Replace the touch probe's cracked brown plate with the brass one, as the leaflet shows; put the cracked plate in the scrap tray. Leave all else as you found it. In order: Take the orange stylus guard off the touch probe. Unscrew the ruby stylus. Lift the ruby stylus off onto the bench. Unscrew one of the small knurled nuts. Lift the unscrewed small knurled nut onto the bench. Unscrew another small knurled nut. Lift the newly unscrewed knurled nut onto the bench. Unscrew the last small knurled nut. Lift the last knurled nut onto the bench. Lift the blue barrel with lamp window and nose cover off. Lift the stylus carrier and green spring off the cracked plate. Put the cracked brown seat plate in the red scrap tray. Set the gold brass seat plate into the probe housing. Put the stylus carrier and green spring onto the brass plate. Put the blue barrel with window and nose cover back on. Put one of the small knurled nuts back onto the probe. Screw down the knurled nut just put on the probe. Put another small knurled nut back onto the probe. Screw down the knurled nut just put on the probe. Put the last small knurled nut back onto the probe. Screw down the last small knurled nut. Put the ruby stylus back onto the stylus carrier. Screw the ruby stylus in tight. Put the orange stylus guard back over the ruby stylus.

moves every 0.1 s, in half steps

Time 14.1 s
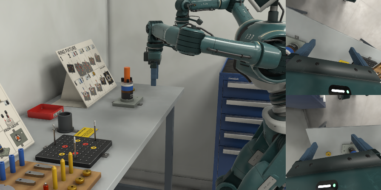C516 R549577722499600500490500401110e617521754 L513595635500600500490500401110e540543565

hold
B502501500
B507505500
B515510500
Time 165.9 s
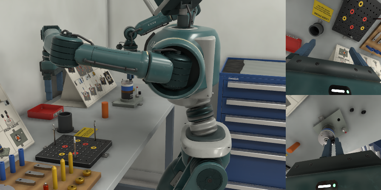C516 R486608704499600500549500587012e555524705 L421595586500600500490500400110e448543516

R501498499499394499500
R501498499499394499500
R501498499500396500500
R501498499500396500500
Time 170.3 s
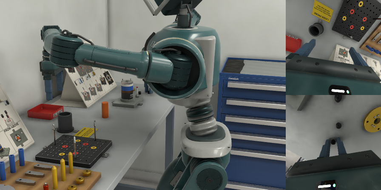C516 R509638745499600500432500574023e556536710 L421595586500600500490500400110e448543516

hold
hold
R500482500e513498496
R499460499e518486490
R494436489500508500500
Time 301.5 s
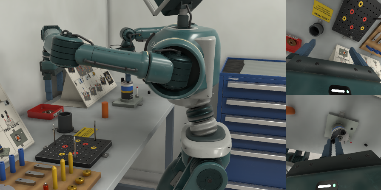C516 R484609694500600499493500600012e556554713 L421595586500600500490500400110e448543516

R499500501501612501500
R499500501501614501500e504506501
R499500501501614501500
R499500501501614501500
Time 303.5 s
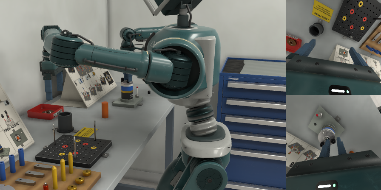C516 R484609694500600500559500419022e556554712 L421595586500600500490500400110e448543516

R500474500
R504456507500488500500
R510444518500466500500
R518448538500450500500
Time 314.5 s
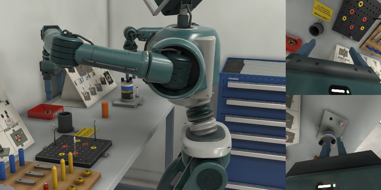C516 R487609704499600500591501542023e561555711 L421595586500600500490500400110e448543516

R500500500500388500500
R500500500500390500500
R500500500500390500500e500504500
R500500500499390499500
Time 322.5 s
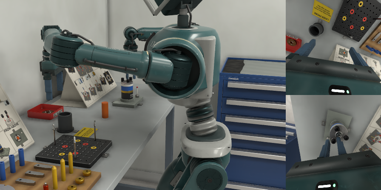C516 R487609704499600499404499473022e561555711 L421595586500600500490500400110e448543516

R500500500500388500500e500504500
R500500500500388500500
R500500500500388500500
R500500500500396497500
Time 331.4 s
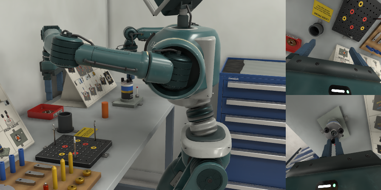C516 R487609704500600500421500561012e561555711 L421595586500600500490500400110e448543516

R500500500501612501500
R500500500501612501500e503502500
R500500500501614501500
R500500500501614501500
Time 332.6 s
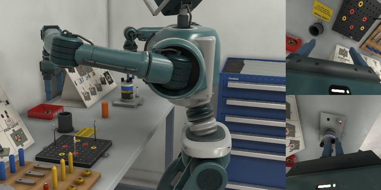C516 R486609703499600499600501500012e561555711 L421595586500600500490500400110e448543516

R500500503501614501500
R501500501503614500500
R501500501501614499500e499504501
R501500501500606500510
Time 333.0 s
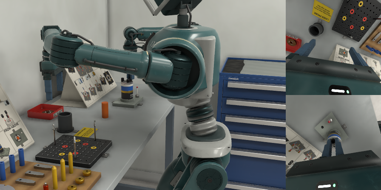C516 R486609703499600499568500427013e561555711 L421595586500600500490500400110e448543516

R501498501500566500500
R500500500500526500500
hold
R500500500500492500500
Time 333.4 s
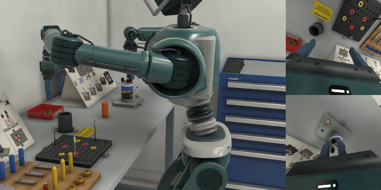C516 R486609704499600500552500414022e561555711 L421595586500600500490500400110e448543516

R500500500500454500500
R500500500500412500500
R500500500500392500500e500504500
R500500500501388499500
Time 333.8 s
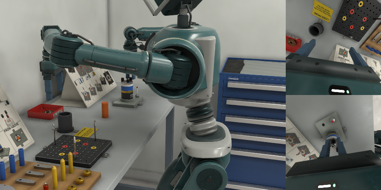C516 R486609704499600500592501460022e561555711 L421595586500600500490500400110e448543516

R500500500501388499500
R501500499499388499500
R500500500499388499500e499506501
R500500500500388500500
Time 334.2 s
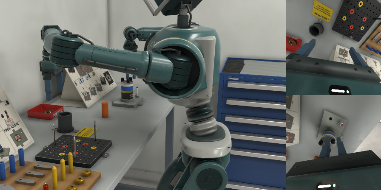C516 R486609704499600500592501540022e561555711 L421595586500600500490500400110e448543516

R500500500500388500500
R500500500500388500500
R500498500500388500500
R500500500499388499500e499506501
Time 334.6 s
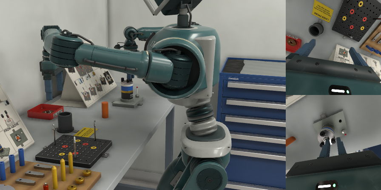C516 R487609704499600500532501595022e561555711 L421595586500600500490500400110e448543516

R500500500499388499500
R500500500500388500500
R500500500500388500500
R500500500500388500500e500502500
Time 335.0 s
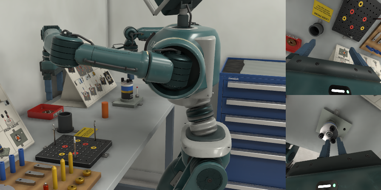C516 R486609704499600499453500588022e561555711 L421595586500600500490500400110e448543516

R500500500500388500500
R500500500500388500500
R500500500501388499500e499504501
R500500500500388497500
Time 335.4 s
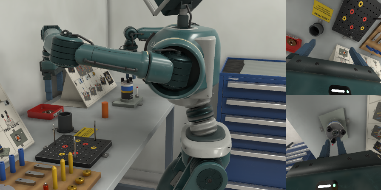C516 R487609704499600500403499526022e561556711 L421595586500600500490500400110e448543516

R500500500499388499500
R500502500499388499500
R500500500500390500500e500502500
R500500500500388500500
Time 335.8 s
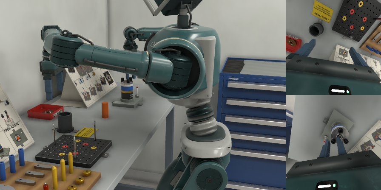C516 R486609704499600500415499447022e561555711 L421595586500600500490500400110e448543516

R500500500500388500500
R500500500499396499500e501504501
R500500500500434500500
R500500500500474500500
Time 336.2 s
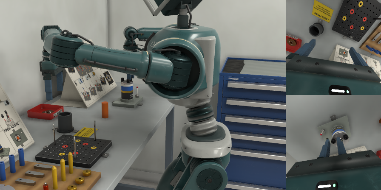C516 R486609704499600499460499408022e561556711 L421595586500600500490500400110e448543516

hold
hold
R500500500500500500478
hold
hold
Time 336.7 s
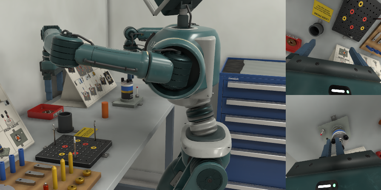C516 R487609703499600499461499408013e561556711 L421595586500600500490500400110e448543516

hold
R500500500501508499500
R500500500501546499500
R500500500500588500500
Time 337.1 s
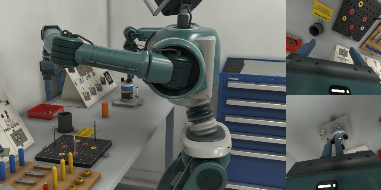C516 R487609703499600499449499414012e561556711 L421595586500600500490500400110e448543516

R501500501501610501500
R501500501501614501500e500502500
R501500501500614500500
R501500501500612500500
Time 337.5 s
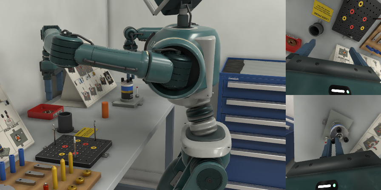C516 R486609703499600499402499478012e561556711 L421595586500600500490500400110e448543516

R501500501500614500500
R501500501501614501500e500504500
R501500501501614501500
R501500501501614501500
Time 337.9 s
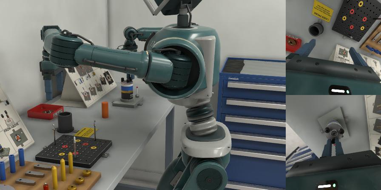C516 R486609703499600499418500557012e561556711 L421595586500600500490500400110e448543516

R501500501500614500500
R501500501500614500500
R501498501501614501500e500504500
R501498501501614501500
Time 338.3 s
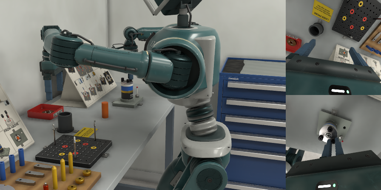C516 R486609703499600499487501599012e561555711 L421595586500600500490500400110e448543516

R501498501501612501500
R501498501500614500500
R501498501500614500500e500500500
R501498501501614499500
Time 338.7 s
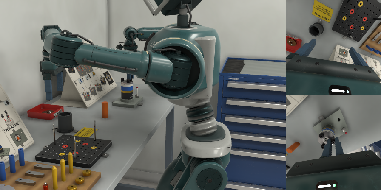C516 R486609704499600499564501577012e561555711 L421595586500600500490500400110e448543516

R501498501501614499500
R501498501501612501500e500504500
R500498500501614501500
R500498500500614500500
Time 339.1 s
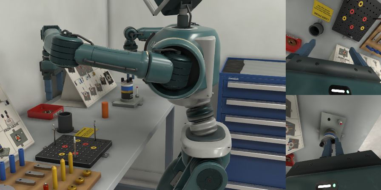C516 R486609704499600499600501504012e561555711 L421595586500600500490500400110e448543516

R500498500500614500500
R500498500500614500500
R500498500500614500500e499506501
R500498500501608501500
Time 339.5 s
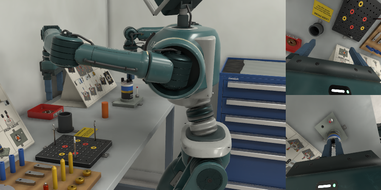C516 R487609704499600499571500430013e561555711 L421595586500600500490500400110e448543516

R500498500501570501500
R500498500500528500500
hold
hold
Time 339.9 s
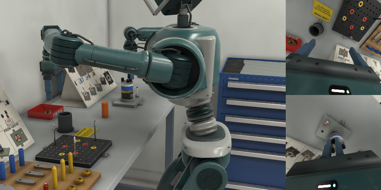C516 R487609704499600500546500411012e561555711 L421595586500600500490500400110e448543516

hold
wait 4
R500498500500500500510
hold
R500498500
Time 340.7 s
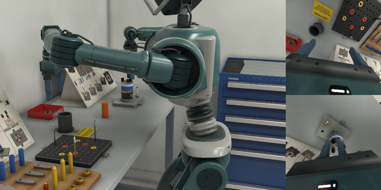C516 R487609704499600500546500411022e561555711 L421595586500600500490500400110e448543516

hold
R500500500500474500500
R500500500500430500500
R500500500500398500500
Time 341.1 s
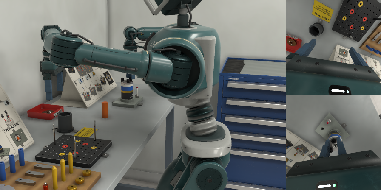C516 R486609704499600500572500431022e561555711 L421595586500600500490500400110e448543516

R500500500500388500500e500504500
R500500500500412500500
R500500500500456500500
hold
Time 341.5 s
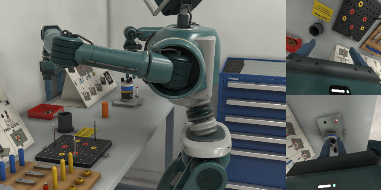C516 R486609704499600499597501475022e561555711 L421595586500600500490500400110e448543516

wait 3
R500502500
hold
R500502500
hold
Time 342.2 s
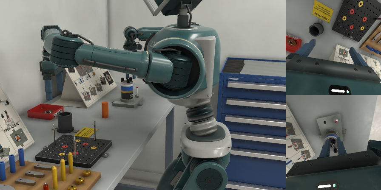C516 R486609704499600500597501474022e561555711 L421595586500600500490500400110e448543516

hold
hold
R500500500500500500478
hold
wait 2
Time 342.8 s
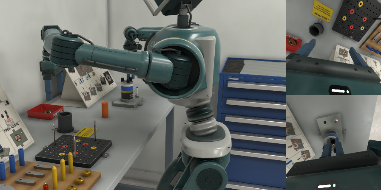C516 R486609704499600500597501474013e561555711 L421595586500600500490500400110e448543516

hold
hold
R500500500500524500500
R500500500500568500500
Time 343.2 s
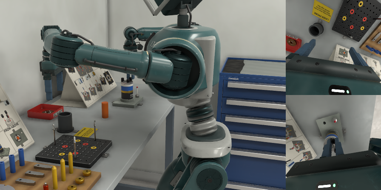C516 R487609704499600500593501462013e561555711 L421595586500600500490500400110e448543516

R500500500500602500500
R500500500500612500500e499504501
R500500500500590500500
R500500500500546500500
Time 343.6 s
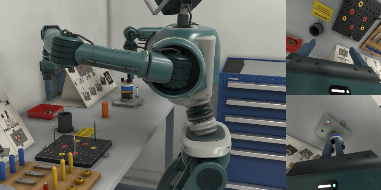C516 R487609704499600499548500412013e561555711 L421595586500600500490500400110e448543516

hold
R500500500500502500500
hold
hold
R500500500500514500500
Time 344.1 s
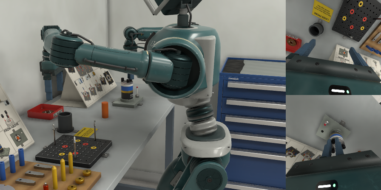C516 R487609704499600499547500411012e561555711 L421595586500600500490500400110e448543516

R500500500500524500500
R500500500501520501500
hold
R500500500500502500500
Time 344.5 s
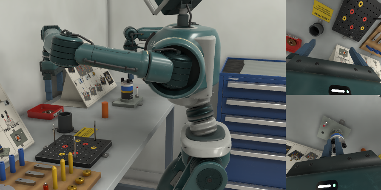C516 R487609704499600500536500407012e561555711 L421595586500600500490500400110e448543516

hold
R500500500500500500510
hold
hold
